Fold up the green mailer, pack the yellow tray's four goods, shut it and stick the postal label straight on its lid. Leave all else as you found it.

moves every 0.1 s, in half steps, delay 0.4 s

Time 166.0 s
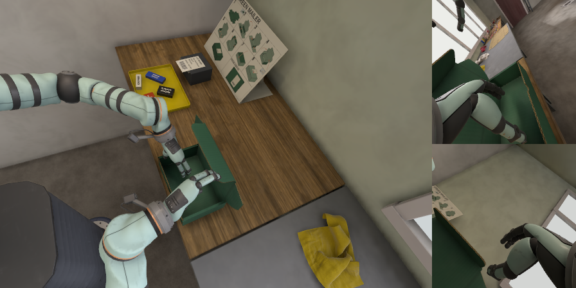C558 R512625295563562547550421537046t513510604i518569606m503569605e480633192 L490669325500600500425500566076t512505605i518416605m504416605e408638370

R492522436530516535500e463530454 L470494564503450502500t500497500i500503500m500505500
R494524438530516535500e462526456 L472496565505450503500t500496500
R494524438530516535500e460526454 L474496566506450501500t500493501i500506501
R495524436530516535500 L474498566505450503500t500499500i500501500
R495524436529516534500 L474496566505450503500t500497500i500503500m500502500
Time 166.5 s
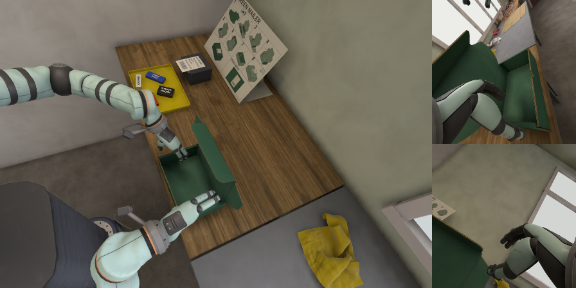C558 R510630284553565554568429518046t513510604i518569606m503569605e475639185 L485669337499600502408498540065t513500605i518423605m504422605e401637376

R494524438529514534500 L472494565506450501500t500490500i500507500m500504500
R492524439529514534500 L472494565506450501500t500502500i500499500m499500500
R494524438529516534500e451502454 L471496567505450503500t500504499i500496500m500498500
R494524438529516534500 L474496566505450503500
R494526438528514535500 L474496566506450501500m500499500
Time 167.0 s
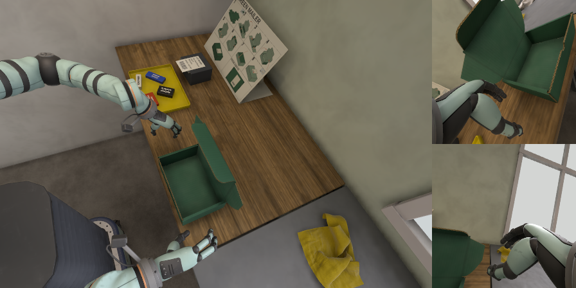C558 R508638265539563568590458487046t513510604i518569606m503569605e460646169 L477668358494600505401495488053t513493605i518429605m504426605e389634383

R494526438529514537500 L472496565506450501500
R492524439530516535500 L472496565505450503500
R493522442526514530500 L472496565505450503500
R496514465515508518500 L473496568505450503500
R497504489505504508500 L473496568505450503500
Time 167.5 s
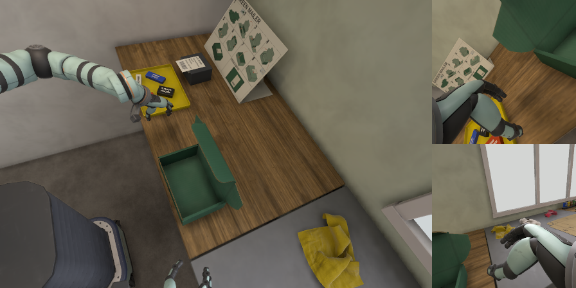C558 R506645248529553580595497468046t513510604i518569606m503569605e444646155 L470667377490599506418495443059t512497604i518425605m503425605e385630386

Re505496499 L474496566506450501500
R499496502 L474496566506452501500
L471494567505452503500
L473494561505454503500
L483496536504472500500
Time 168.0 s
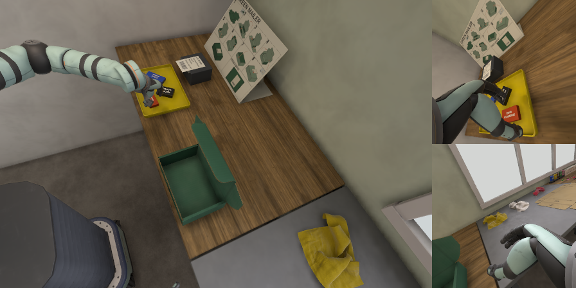C558 R506648240527547584591516462046t513510604i518569606m503569605e436645150 L463667393485599504450496413060t512497604i518425605m503425605e384628387

L494496510503490499500
hold
hold
B501500500
B509504500
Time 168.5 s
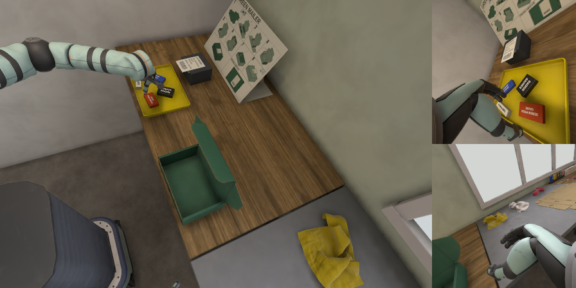C558 R506648240527547584591516462046t513510604i518569606m503569605e437644150 L457666408483599502485499401060t512497604i518425605m503425605e386626388

B522512500
B534518501
B539521501
B536519501
B526514501
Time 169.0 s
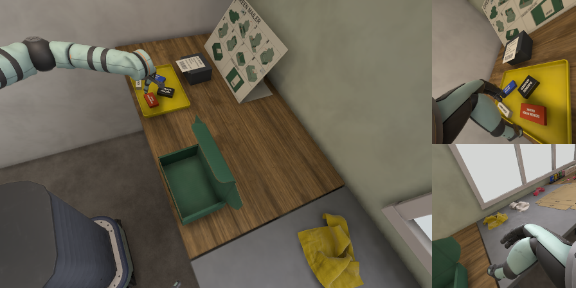C558 R508648242527546585591516462046t513510604i518569606m503569605e440644154 L460665410483599503485501401060t512497604i518425605m503425605e389626392

B512506501
hold
hold
hold
hold
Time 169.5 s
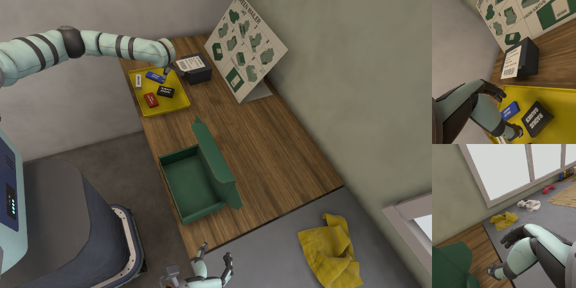C558 R521648261526548584591516462046t513510604i518569606m503569605e451644168 L472668428482598501485499401060t512497604i518425605m503425605e399626406

hold
hold
hold
R493496496501500498500
hold
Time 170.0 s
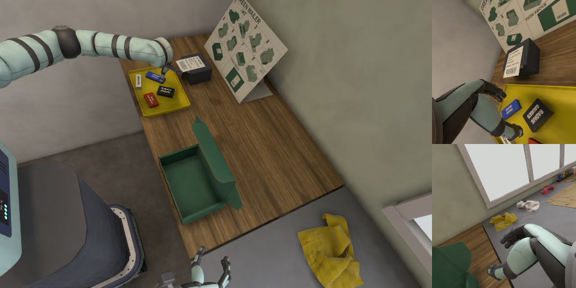C558 R520648259526547584591516462046t513510604i518569606m503569605e451644168 L471667426483598502485500401060t512497604i518425605m503425605e400626405

R500498500 L498502499
L498524499
L496548500
L494556499
L494552499501502498500
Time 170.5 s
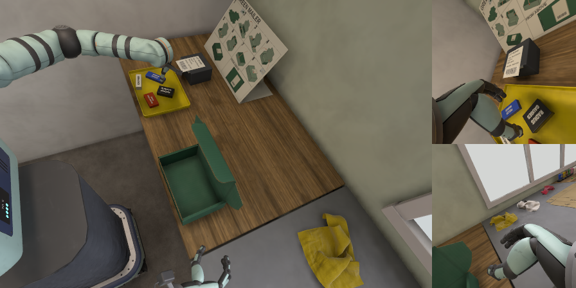C558 R520648259527547584591516463046t513510604i518569606m503569605e451644168 L470667426483598502485500401060t512497604i518425605m503425605e399626405

L497530498
hold
L498498499500500500500
hold
L498498499t500499500m500501500
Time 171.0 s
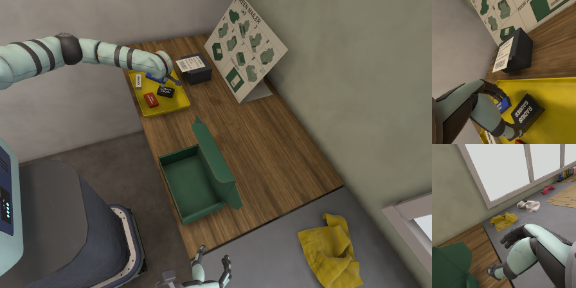C558 R520648259527547584591516463046t513510604i518569606m503569605e451644168 L470679425483599503484500401060t512497604i518425605m503425605e398631404

L500514500
L502532501500502500500
L500534500
R498496499 L498530499
L498526499
L498522499
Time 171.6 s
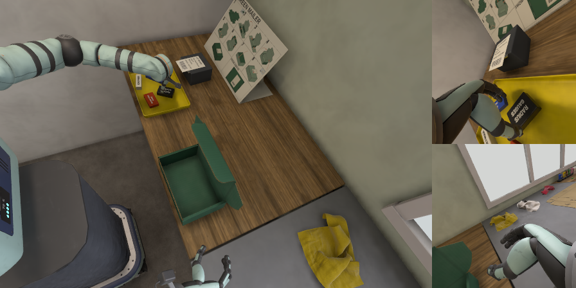C558 R520648259527547584591516463046t513510604i518569606m503569605e451644168 L470684426483598503483500401059t512497604i518425605m503425605e399634403

L498512499
hold
hold
hold
Lt500494500i500505500m500505500
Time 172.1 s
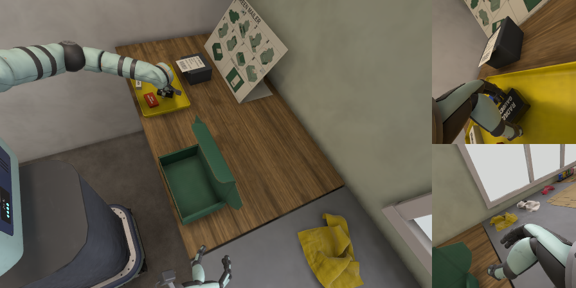C558 R520648259527547584591516463046t513510604i518569606m503569605e451644168 L470691426483598503483500401059t513496604i518425605m503425605e399637401

hold
Lt500494500m500505500
Lt500495500i500505500m500505500
Lt500495500i500505500m500505500
Lt500496500i500505500m500505500
Lt500501500i500505500m500501500
Lt500498500i500501500m500501500
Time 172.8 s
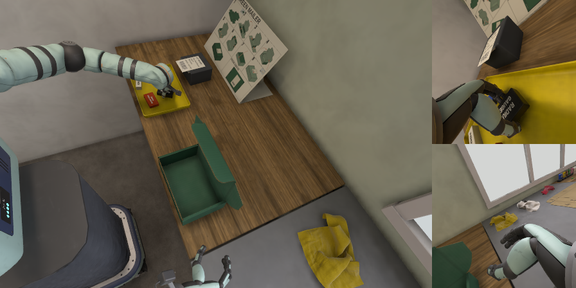C558 R520648259527547584591516463046t513510604i518569606m503569605e451644168 L470691426483598503483500401048t513491604i518430605m503431605e399637401

Lt501491499i500504499m500503499
Lt501483498i500508499m500505499
L498480499t501483497i500510498m500506498
L498450499t501483497i500511498m500507498
L499418494500502500500
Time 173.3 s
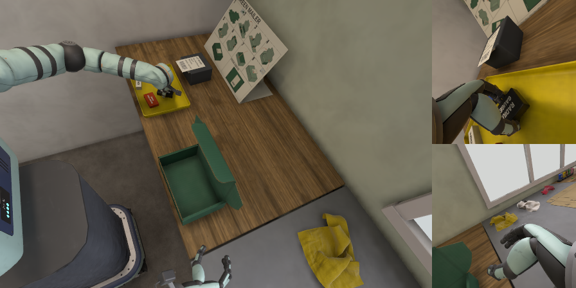C558 R520648259527547584591516463046t513510604i518569606m503569605e451644168 L470691426483598503483500401043t513490604i518435606m503434606e399637401

L499392486500510500500m500507499e495456520
L500400465500524500500
L502434443500538500500
L503466429500548500500
L505484423499552502500
